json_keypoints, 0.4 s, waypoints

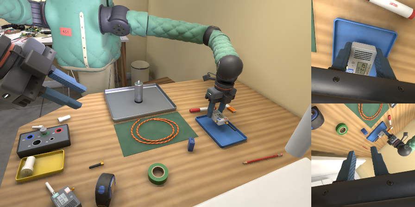R 855 279 277, -33 64 -69, -90 1 44, 30. L 585 718 51, 0 0 -100, -38 92 0, 44. Camera 1177 432 486, -83 4 -56, 1 100 7
{"right": {"points": [894.5, 201.7, 359.7, 877.6, 278.6, 265.8, 832.7, 279.3, 287.8]}, "left": {"points": [584.3, 717.7, 171.3, 572.6, 747.5, 51.3, 596.9, 688.3, 51.3]}}

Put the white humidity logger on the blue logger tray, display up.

{"right": {"points": [894.5, 201.7, 359.4, 877.6, 278.7, 265.5, 832.8, 279.4, 287.4]}, "left": {"points": [584.1, 717.4, 163.3, 574.2, 742.7, 43.3, 594.9, 692.3, 43.3]}}
